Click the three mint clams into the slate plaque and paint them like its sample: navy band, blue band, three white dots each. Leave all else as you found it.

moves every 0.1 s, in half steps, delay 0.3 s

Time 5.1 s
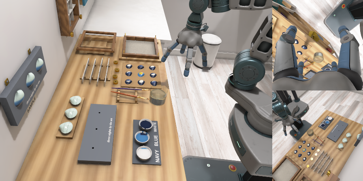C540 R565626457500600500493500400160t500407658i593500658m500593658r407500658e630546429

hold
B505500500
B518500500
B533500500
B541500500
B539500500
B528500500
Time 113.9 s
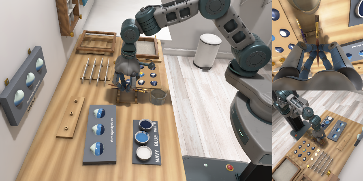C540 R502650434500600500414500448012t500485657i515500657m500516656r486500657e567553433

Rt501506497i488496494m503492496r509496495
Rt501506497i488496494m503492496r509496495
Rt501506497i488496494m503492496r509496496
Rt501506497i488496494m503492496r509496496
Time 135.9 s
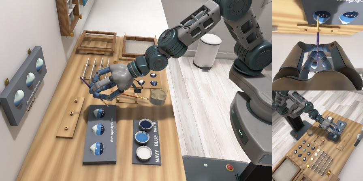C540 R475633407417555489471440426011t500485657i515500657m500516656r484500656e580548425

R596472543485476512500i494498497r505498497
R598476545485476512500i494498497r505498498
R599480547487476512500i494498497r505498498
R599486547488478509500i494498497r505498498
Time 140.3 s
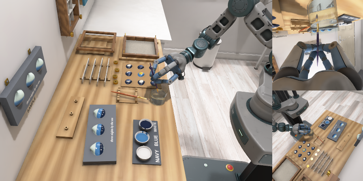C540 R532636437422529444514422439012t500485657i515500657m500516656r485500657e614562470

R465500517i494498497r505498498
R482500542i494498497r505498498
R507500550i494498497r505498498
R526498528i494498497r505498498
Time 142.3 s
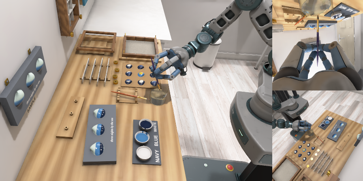C540 R532625432422529444514422439012t500485657i515500657m500516656r485500656e616553465

R500500500i494498497r505498497
Ri494498497r505498498
R485500506i494498497r505498498
R462500514i494498497r505498498
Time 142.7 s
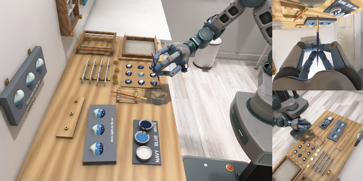C540 R532622432422529444514422439012t500485657i515500657m500516656r485500656e617550463

R449502517i494498497r505498498e474514505
R449502517i494498497r505498498
R464500513503502495500i494498497r505498498
R480502509505506488500i494498497r505498497
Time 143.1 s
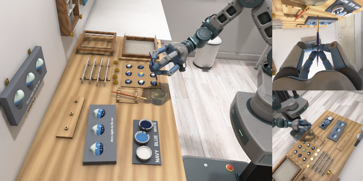C540 R529622433422529444514422439012t500485657i515500657m500516656r485500656e615551464

R488502503509508479500i494498497r505498497
R488504501511508472500i494498497r505498497
R486506504515510469500i494498497r505498498
R487506505515510469500i494498497r505498498
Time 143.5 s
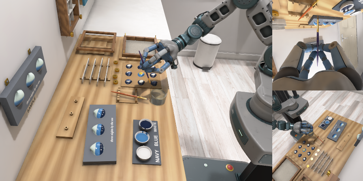C540 R520623437423533446510422438012t500485657i515500657m500516656r485500656e611552464

R486506504515510469500i494498497r505498498
R485506504515510469500i494498497r505498498
R485506504514510467500i494498497r505498498
R486506504514510467500i494498497r505498498
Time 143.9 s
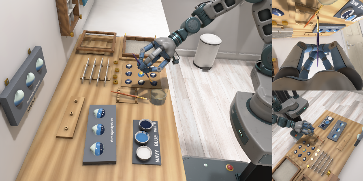C540 R518624438429554455490429431012t500485657i516500657m500516656r485500656e612543456

R485508504513510470500i494498497r505498498
R485510504513510470500i494498497r505498498
R485514506515510469500i494498497r505498498
R483518505515510469500i494498497r505498497
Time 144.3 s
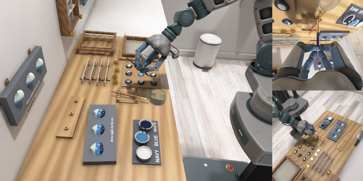C540 R515626439441573466469441426012t500485657i515500657m500516656r485500656e610539449

R483524505515510469500i494498497r505498497
R481530505515510469500i494498497r505498497
R481536505515510469500i494498497r505498498
R481542505515510469500i494498497r505498498
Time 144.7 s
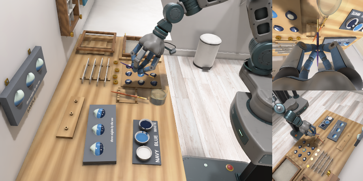C540 R513630440458588478452457424012t500485657i516500657m500516656r485500657e602539446

R479550506515510469500i494498497r505498498
R479556506513510470500i494498497r505498498
R481554505512510474500i494498497r505498498
R485546506511506479500i494498497r505498498
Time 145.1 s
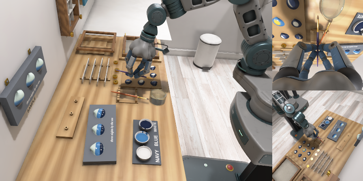C540 R509637442478597490438478424012t500485657i516500657m500516656r485500656e588543442

R492530502507504488500i494498497r505498498
R496512501i494498498r505498498
Ri494498498r505498498
Ri494498497r505498498
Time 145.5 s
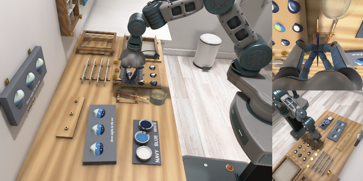C540 R506647443496600498431495427012t500485657i515500657m500516656r485500656e572551438

Ri493498497r505498498
Ri493498497r505498498
Ri494498497r505498498
Ri494498497r505498498
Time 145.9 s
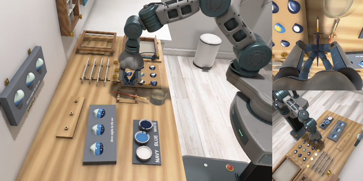C540 R505650444499600500430499428012t500485657i516500657m500516656r485500657e570552437

Ri494498497r505498498
R500516500499500498500i494498497r505498497e497512503
R500538500i494498497r505498497e486522504
R500546500i494498497r505498498e486524504
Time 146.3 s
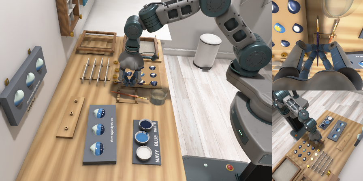C540 R505650444499600500430499428012t500485657i515500657m500516656r485500657e570552437

R500536500i494498497m500496499r505498498
R502522499t500502499i497499498m500498499r502499499
Rt500499500i501500500m500500499r500500499
Rt500497500i502500500m500502500r498500500
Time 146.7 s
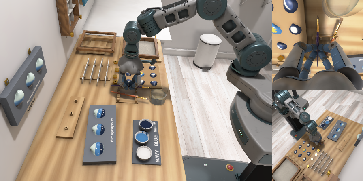C540 R505656444500600500430500428012t500485657i515500657m500516656r485500656e568556438

Rt500496500i504500500m500505500r496500500
Rt500493500i507500500m500508500r493500500
Rt500493500i507500500m500507500r492500500
Rm500504501r495500501
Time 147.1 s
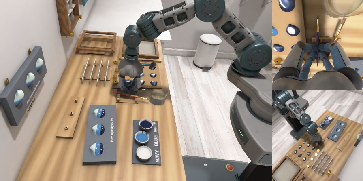C540 R505659444500600500430500428014t500484657i517500657m500517656r483500656e567557438

Rt500498501m500501501r498500501
hold
hold
hold
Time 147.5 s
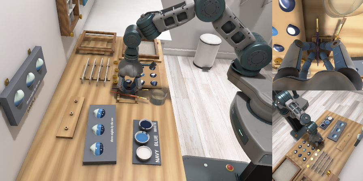C540 R505659444500600500430500428029t500476657i524500657m500524657r476500657e567557438

R500496500
R500480500
R500458500
R498434501
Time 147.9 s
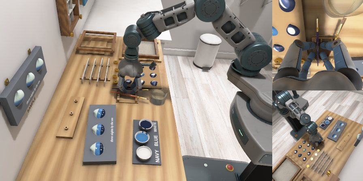C540 R505659444500600500430500428030t500475658i525500657m500524658r476500657e567557438

R502418501t500494500i506500501m500506500r494500500
R516412506t500482500i517500501m500518500r482500500
R534416512t500472500i528500500m500529500r471500500
R555428521t500466500i535500500m500536500r464500500
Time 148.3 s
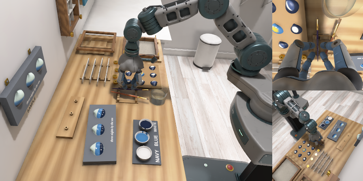C540 R505651444500600500430500428030t500475658i525500657m500524658r476500657e570553438

R566444524t500464499i539500499m500538499r462500499
R562458523t500463499i540500499m500539499r461500499
R546470517t500474500i532500499m500531499r469500499
R523484510t500484499i519500499
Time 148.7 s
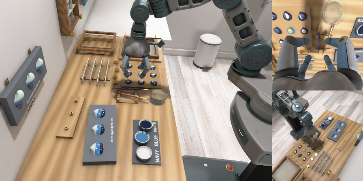C540 R510635446499600500430499428073t500453658i545500658m500545658r455500658e580544438

R507496502501500498500t500493499
Rt500497500m500503500r497500500
hold
hold
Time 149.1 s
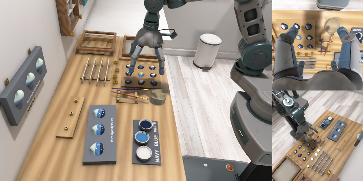C540 R522626450499600500430499428160t500410658i591500658m500591658r409500658e591539440

hold
R500500500
hold
hold
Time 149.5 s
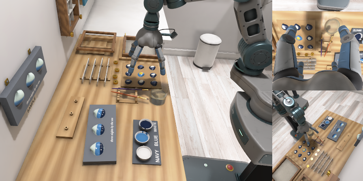C540 R522626450500600500430500428160t500407658i593500657m500594657r406500657e590539440

hold
hold
hold
hold
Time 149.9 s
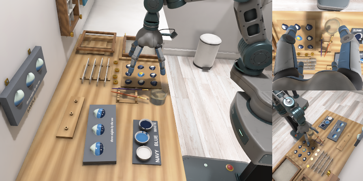C540 R522626450500600500430500428160t500407658i593500657m500594658r406500657e590539440

hold
hold
hold
hold
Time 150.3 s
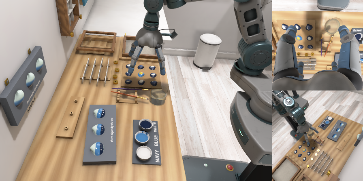C540 R522626450500600500430500428160t500407658i593500657m500594658r406500657e590539440

hold
hold
hold
hold
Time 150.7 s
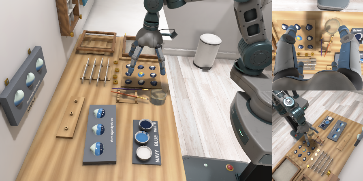C540 R522626450500600500430500428160t500407658i593500657m500594658r406500657e590539440

done
